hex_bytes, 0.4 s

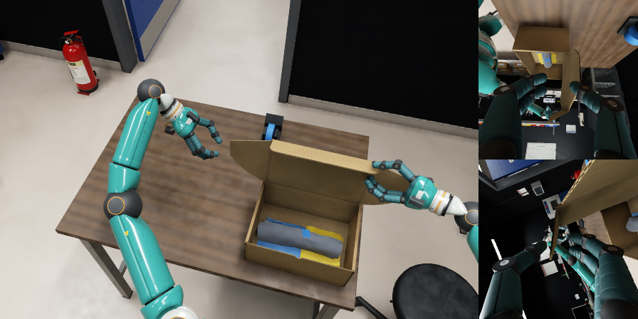R 354 812 559, -80 11 59, -8 95 -30, 34, tips 0 -26 145, 12 25 146, -12 25 146. L -65 867 691, 68 71 -19, 27 0 96, 35, tips 0 27 145, 12 -25 147, -12 -26 147. Base. Camera 1184, 1 80 60, 100 -1 0

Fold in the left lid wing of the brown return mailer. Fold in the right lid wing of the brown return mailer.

7F57B264A7B980A88FBA38008008008008008008008008007FD8168077C57E27ECB93800800800800800800800800800800800800
